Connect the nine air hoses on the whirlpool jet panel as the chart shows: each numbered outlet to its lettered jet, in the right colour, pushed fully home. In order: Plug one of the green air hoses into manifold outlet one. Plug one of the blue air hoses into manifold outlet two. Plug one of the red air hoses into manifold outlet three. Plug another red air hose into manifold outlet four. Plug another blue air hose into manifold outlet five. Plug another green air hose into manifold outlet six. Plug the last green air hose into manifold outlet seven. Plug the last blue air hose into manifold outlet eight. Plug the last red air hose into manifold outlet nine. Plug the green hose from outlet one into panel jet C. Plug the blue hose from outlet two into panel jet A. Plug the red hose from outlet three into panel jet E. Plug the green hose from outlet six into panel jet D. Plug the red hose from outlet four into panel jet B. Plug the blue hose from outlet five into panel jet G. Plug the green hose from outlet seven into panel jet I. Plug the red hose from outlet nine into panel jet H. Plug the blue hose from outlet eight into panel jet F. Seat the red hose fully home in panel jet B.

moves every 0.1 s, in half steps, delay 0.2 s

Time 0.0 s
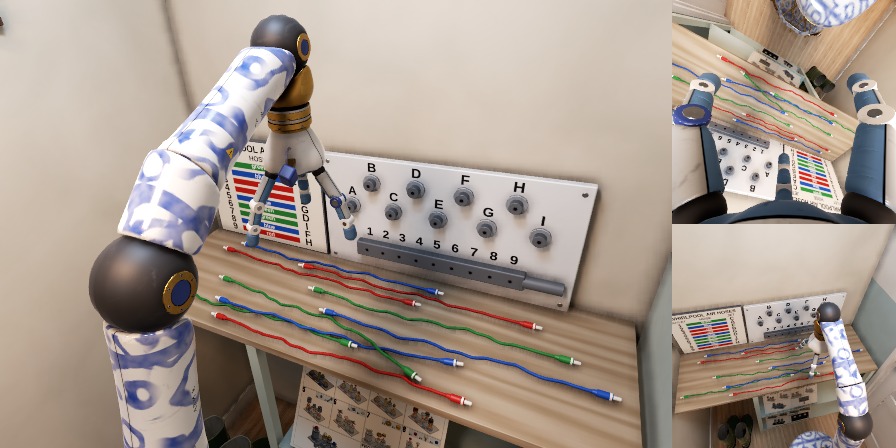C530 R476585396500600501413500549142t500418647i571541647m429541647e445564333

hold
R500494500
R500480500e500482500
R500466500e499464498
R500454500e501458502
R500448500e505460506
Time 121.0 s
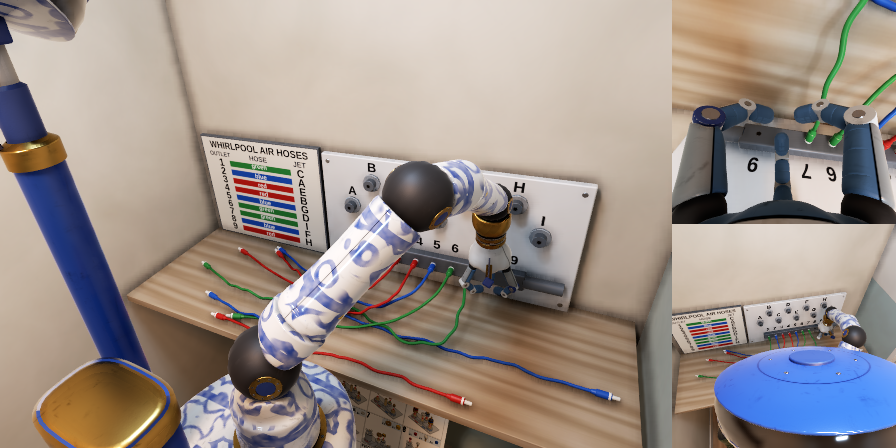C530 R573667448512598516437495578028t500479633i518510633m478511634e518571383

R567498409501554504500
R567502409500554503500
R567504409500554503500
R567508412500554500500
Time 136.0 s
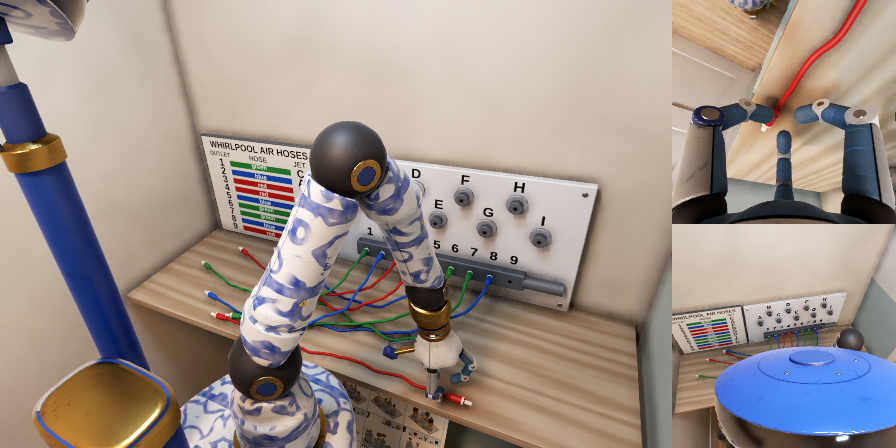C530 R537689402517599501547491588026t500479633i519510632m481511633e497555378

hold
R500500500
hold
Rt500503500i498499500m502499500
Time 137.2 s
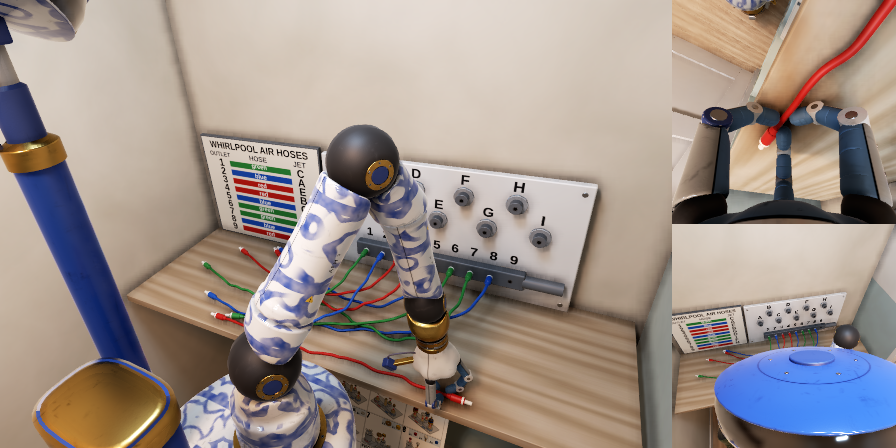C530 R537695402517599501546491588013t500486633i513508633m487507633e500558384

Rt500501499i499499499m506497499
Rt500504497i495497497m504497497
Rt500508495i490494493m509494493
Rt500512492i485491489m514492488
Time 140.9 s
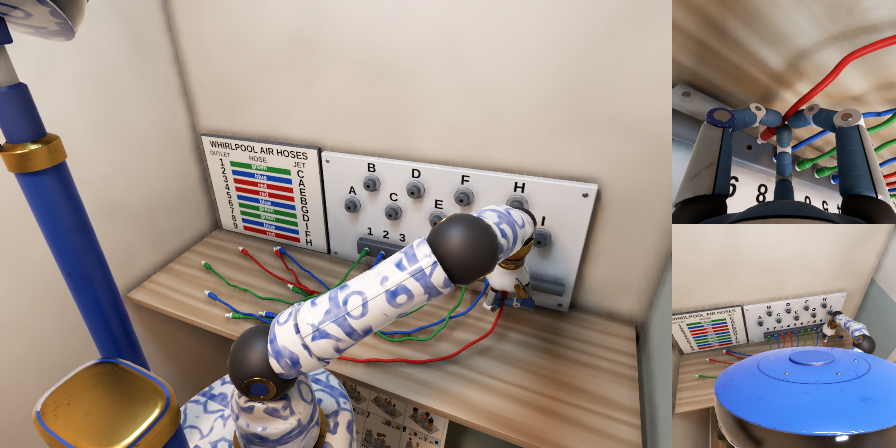C530 R580678449507597522406498535007t500489633i509508633m490506634e532587373

hold
hold
hold
hold
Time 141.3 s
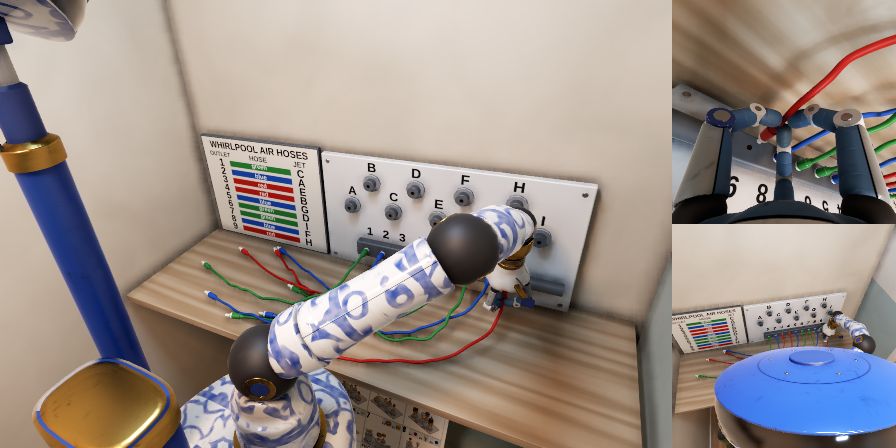C530 R580678449507597522407498535007t500489633i509508633m490506634e532587373

hold
hold
hold
R506498505500502500500
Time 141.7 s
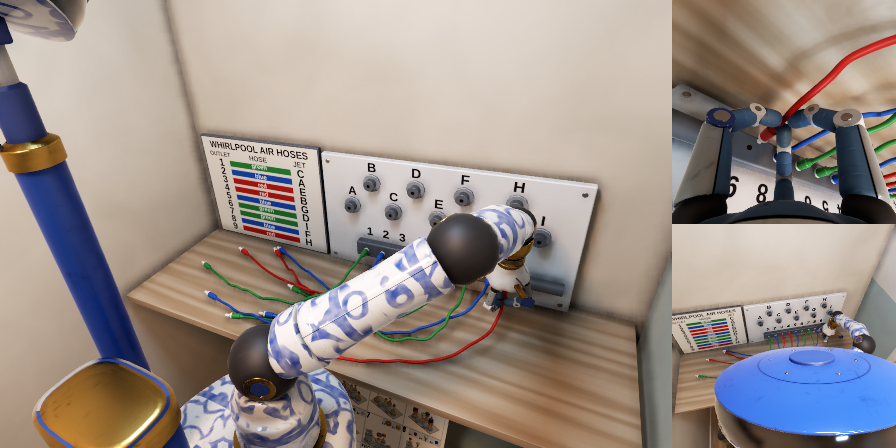C530 R580678449507597522407498536007t500489633i509508633m490506634e532587373

R511496512502504499500
R511496515503504498500
R508496514503504498500
R506498508502504499500
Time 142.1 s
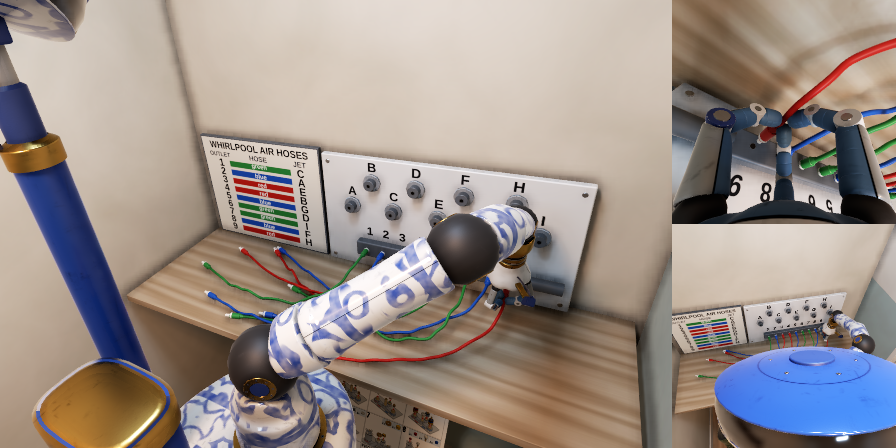C530 R581678451507597522407498537007t500489633i509508633m490506634e532588374

hold
hold
hold
R498500501
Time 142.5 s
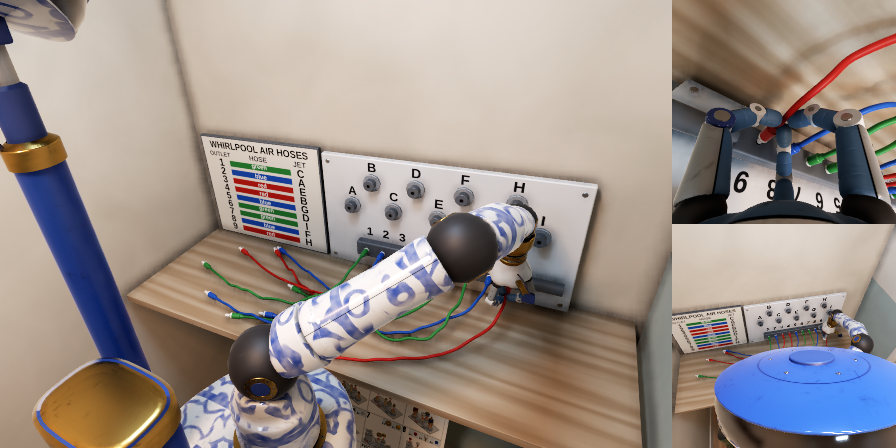C530 R582677453509597524408499539007t500489633i509508633m490506634e532588376

hold
R501500504
R504500509
R505500511
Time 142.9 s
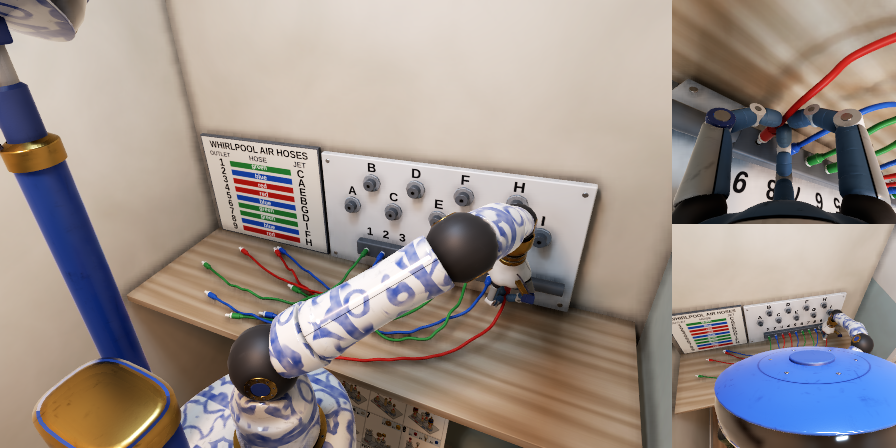C530 R582677453509597524408499539007t500489633i509508633m490506634e532588376

R505500511
Rt500507496i493494495m509495493
R504498505t500508495i492493494m511494492
Rt500509493i490492492m512493490
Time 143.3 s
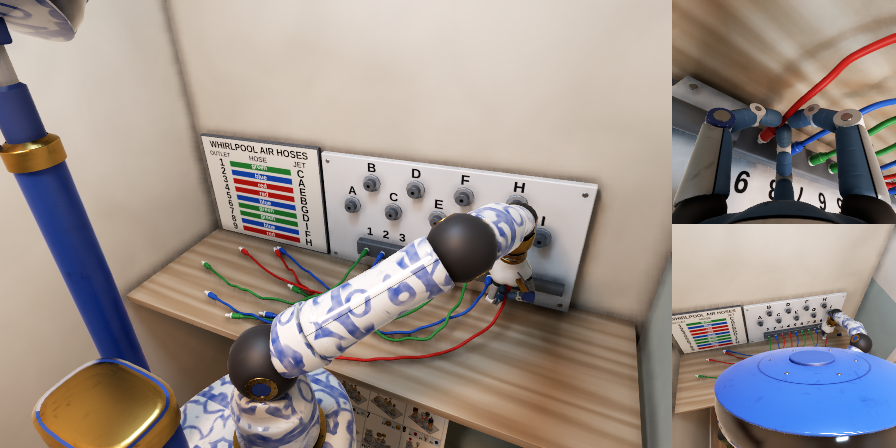C530 R583678454509597524408499539007t500489633i509508633m490506634e533590377

Rt500510493i489492491m513492489
Rt500511492i488491490m514492488
R502500506t500514490i484489486m518490484
R506500515t500519484i478485478m524486475
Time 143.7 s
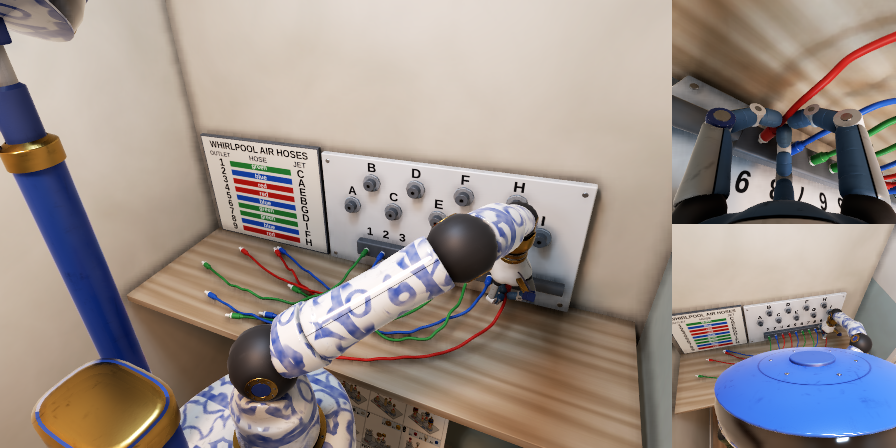C530 R583677455509597524408499539007t500489633i509507632m490506634e533590378

R512500523t500520484i478485477m525485474
R517500530i478485477
R519498536502498499500i478485478
R519500536
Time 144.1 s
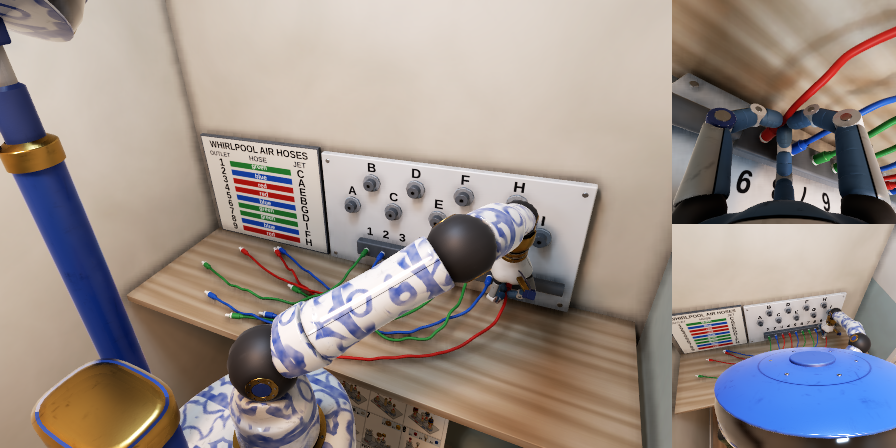C530 R584678456508597523408499539006t500490633i509507631m491506633e533591379

R517500537m521484477
R515500534m518484478
R511500529i478486480m516484479
R502500513i477487481e502502496
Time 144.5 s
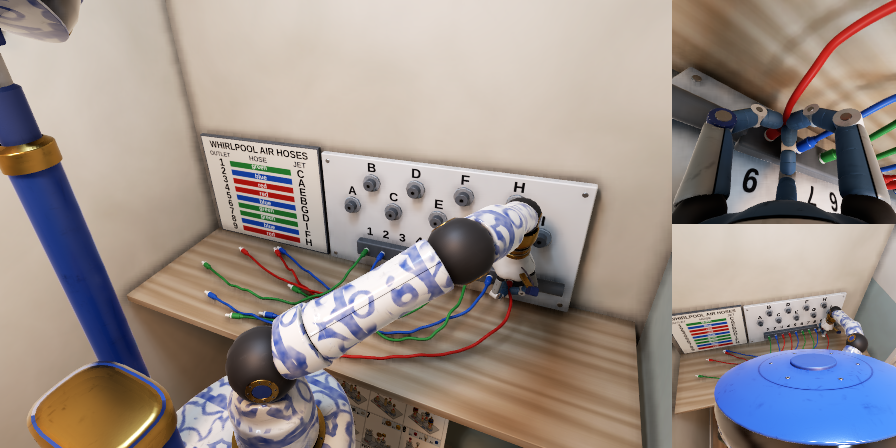C530 R586678459508597523408498539003t500491632i509506630m498508630e534594383

R492500499m512484482
R493500500
hold
hold
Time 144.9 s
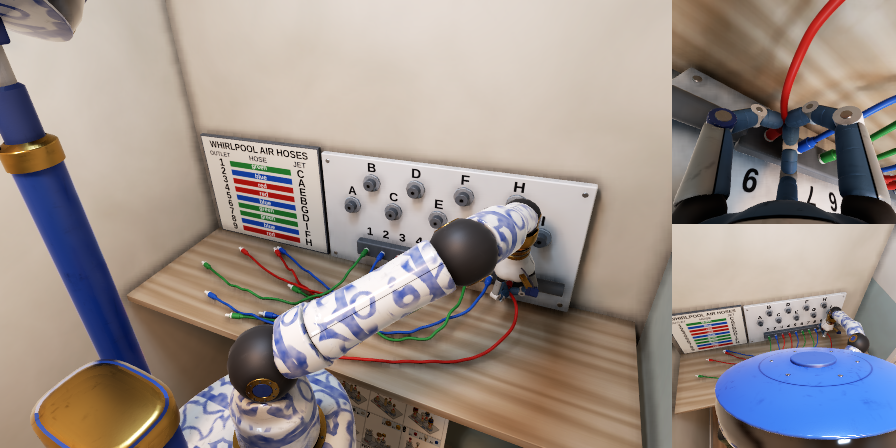C530 R586678458509597524408499539003t500491632i511504630m501508628e534593380

hold
Rm513486482
Rt500512490i482493488m507490489
Rt500499497i496500498m494498499
